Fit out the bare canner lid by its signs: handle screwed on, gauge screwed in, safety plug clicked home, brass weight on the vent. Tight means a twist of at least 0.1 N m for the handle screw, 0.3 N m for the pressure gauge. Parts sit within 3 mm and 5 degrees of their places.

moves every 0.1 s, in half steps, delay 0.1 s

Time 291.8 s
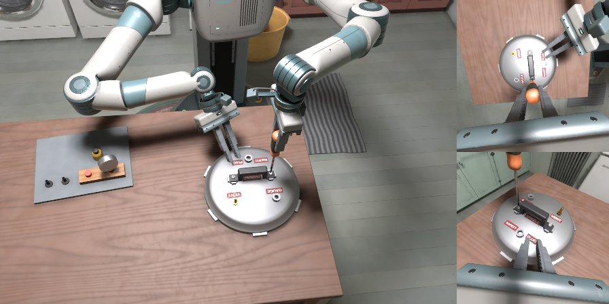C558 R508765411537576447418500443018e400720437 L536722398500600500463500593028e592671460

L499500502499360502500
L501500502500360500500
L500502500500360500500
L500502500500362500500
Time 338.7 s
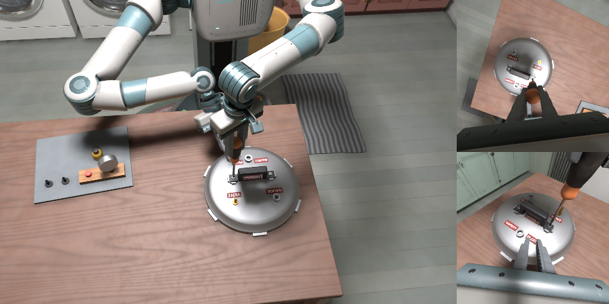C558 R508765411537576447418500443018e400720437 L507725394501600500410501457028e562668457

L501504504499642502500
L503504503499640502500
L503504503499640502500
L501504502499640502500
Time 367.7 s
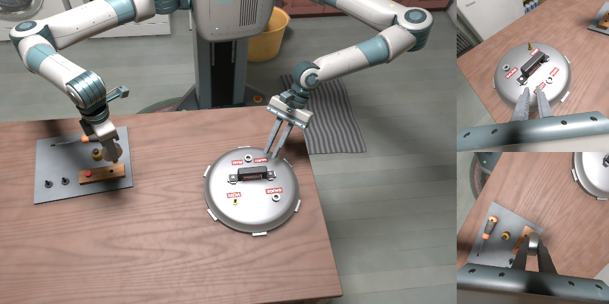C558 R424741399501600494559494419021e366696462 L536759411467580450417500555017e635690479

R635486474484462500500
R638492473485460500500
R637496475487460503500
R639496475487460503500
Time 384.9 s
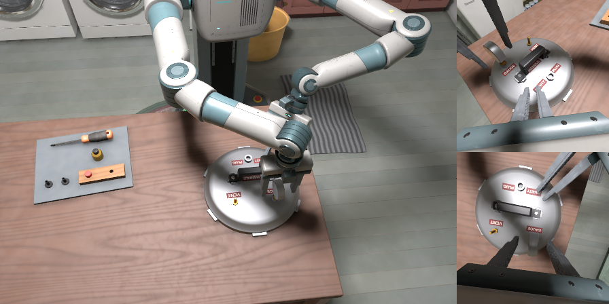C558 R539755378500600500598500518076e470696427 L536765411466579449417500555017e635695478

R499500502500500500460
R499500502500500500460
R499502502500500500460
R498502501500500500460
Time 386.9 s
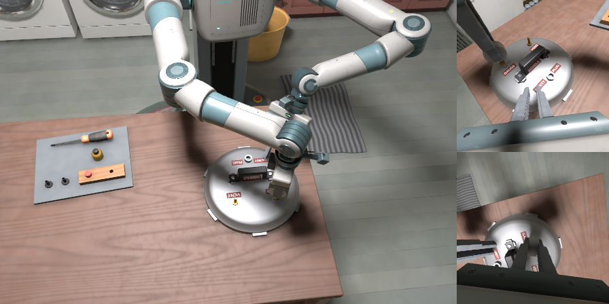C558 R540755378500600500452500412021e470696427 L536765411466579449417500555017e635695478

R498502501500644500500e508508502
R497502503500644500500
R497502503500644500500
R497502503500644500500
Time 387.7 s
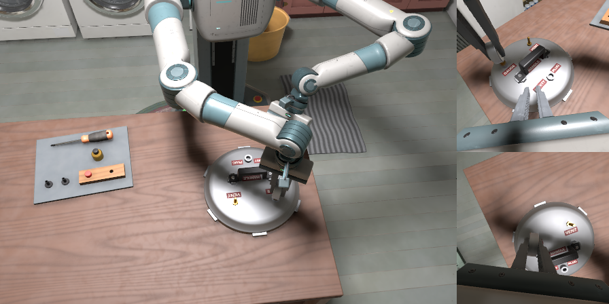C558 R539755378500600500417500556021e470697427 L536765411466579449417500555017e635695478

R499502502500628500500
R499502502500600500500
R499502502500564500500
R499502502500534500500
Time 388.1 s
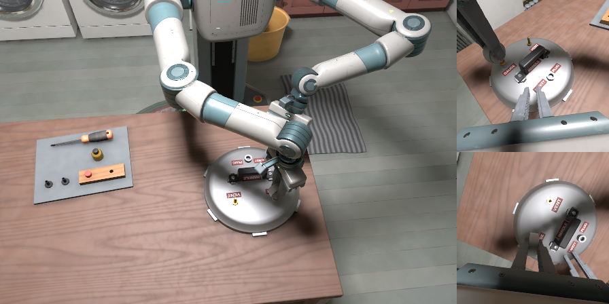C558 R539755378500600500471500596021e470697427 L536765411466579449417500555017e635695478

R499502502500514500540
R499502502500504500540
R498502501500500500540
R498502501498500499519
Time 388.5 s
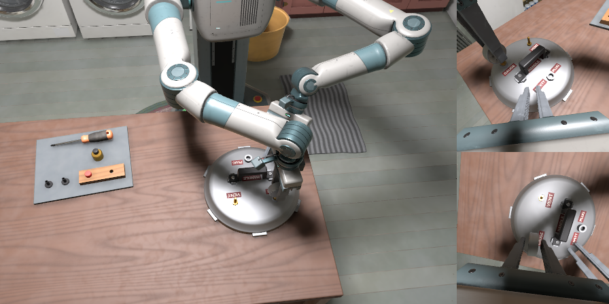C558 R540755378500600500481500598062e471697427 L536765411466579449417500555017e635695478

hold
hold
R498502501500476500500
R498500501500432500500
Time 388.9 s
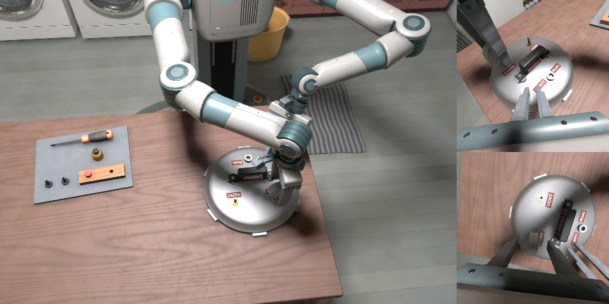C558 R540755378500600500480500598076e470697427 L536765411466579449417500555017e635695478

R498500501500390500500
R498500501500368500500
R498502501500360500500
R498502501500358500500
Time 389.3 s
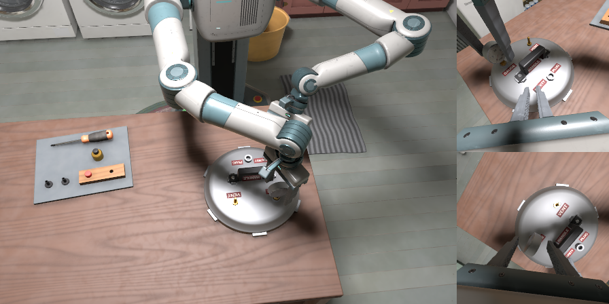C558 R539755378500600500436500577076e470697427 L536765411466579449417500555017e635695478

R498502501500356500500
R500502500500356500500
R500502500500356500500
R499500502500356500500
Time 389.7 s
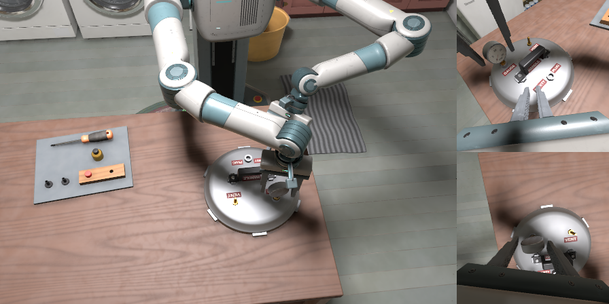C558 R540755378500600500400500495076e470697427 L536765411466579449417500555017e635695478

R498500501500356500500
R498500501500356500500
R498502501500356500500
R498502501500356500500
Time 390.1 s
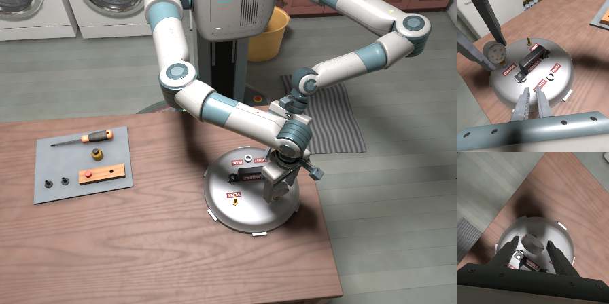C558 R540755378500600500429500429076e470696427 L536765411466579449417500555017e635695478

R498502501500356500500
R498502501500356500500
R498502501500358500500
R498502501500358500500
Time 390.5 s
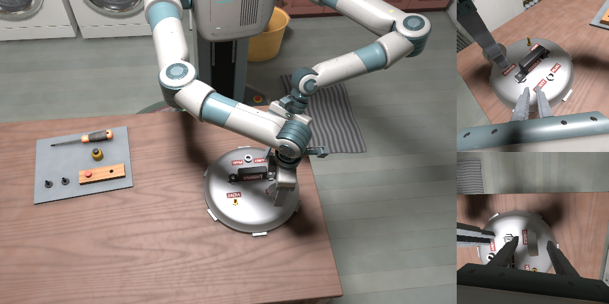C558 R539755378500600500515500401076e470696427 L536765411466579449417500555017e635695478

R499500502500356500500
R499500502500356500500
R499502502500356500500
R498502501500356500500
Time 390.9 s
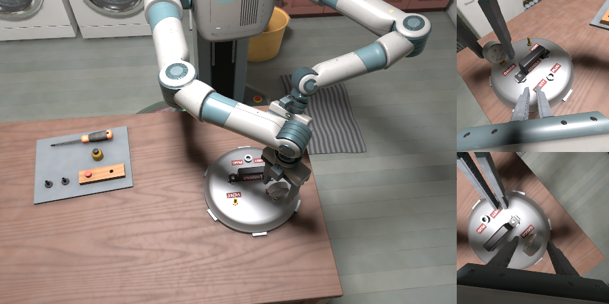C558 R540755378500600500577500436076e469696427 L536765411466579449417500555017e635695478

R498502501500372500500
R498502501500402500500
R498502501500436500500
hold
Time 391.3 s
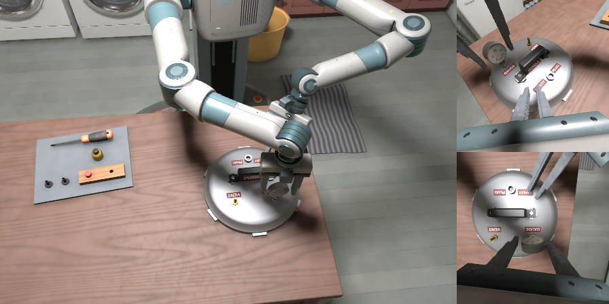C558 R539755378500600500600500509076e469696427 L536765411466579449417500555017e635695478

R498502501500486500500
hold
hold
hold
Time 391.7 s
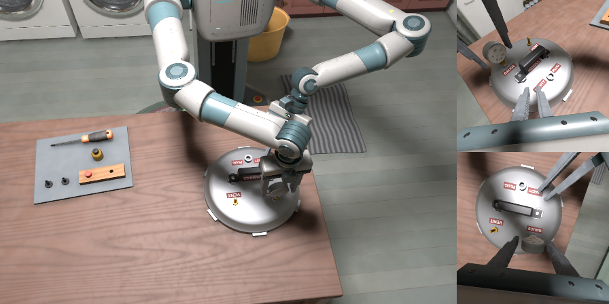C558 R539755378500600500598500519076e469696427 L536765411466579449417500555017e635695478

R499500502500500500460
R499500502500500500460
R499500502500500500460
R498500501500500500490
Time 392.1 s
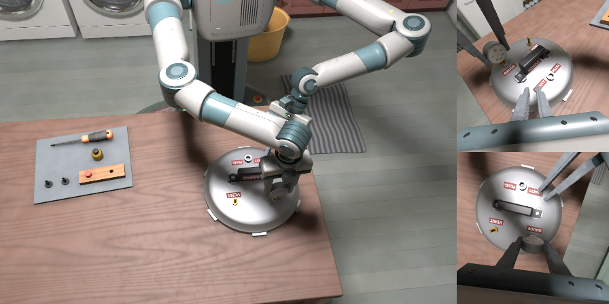C558 R539755378500600500598500519056e470696427 L536765411466579449417500555017e635695478

R498500501500508500490
R498500501500546500490
R498500501500588500500
R498500501500620500500
R498500501500634500500
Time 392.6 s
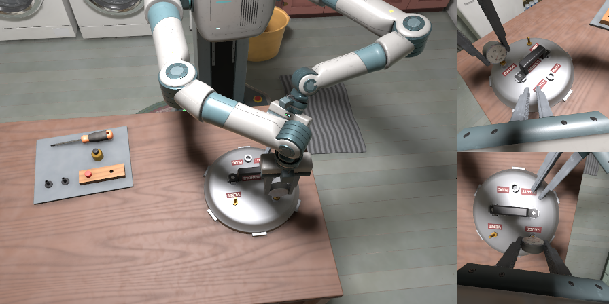C558 R540755378500600500599500489056e469696427 L536765411466579449417500555017e635695478

R498500501500640500500
R498500501500640500500
R498500501500640500500
R498500501500640500500
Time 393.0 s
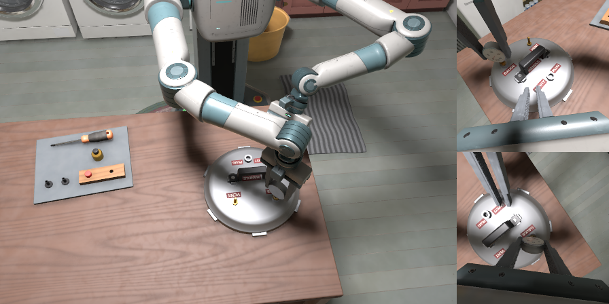C558 R540755378500600500562500422056e470696427 L536765411466579449417500555017e635695478

R498500501500640500500
R498500501500640500500
R498500501500640500500
R498500501500642500500
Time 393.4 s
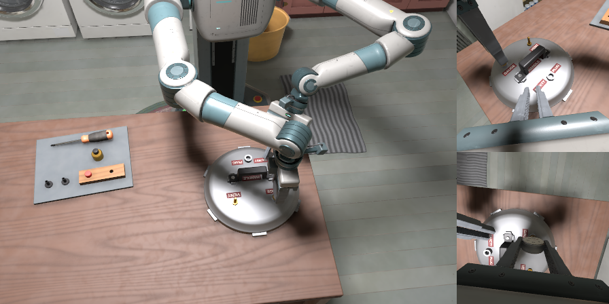C558 R540755378500600500486500401056e470696427 L536765411466579449417500555017e635695478

R498500501500642500500
R498500501500640500500
R497500503500640500500e510508501
R499500504500640500500
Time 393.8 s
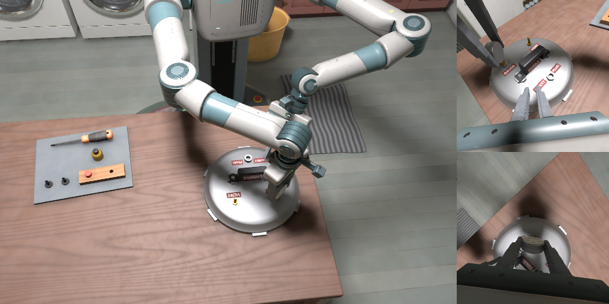C558 R540755378500600500419500442056e470696427 L536765411466579449417500555017e635695478

R499500504500640500500
R499500504500640500500
R499502502500640500500
R499502502500640500500
